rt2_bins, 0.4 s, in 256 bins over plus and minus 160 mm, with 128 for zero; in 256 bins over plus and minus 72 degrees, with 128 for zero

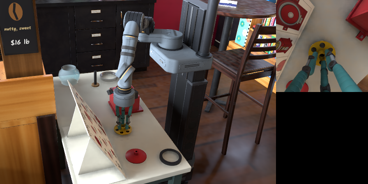R 434 294 32, 0 0 -100, -27 -96 0, 27. Camera 845 1410 920, -34 -79 -50, -93 36 6

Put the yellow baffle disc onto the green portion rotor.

0 124 114 194 128 128 120 219
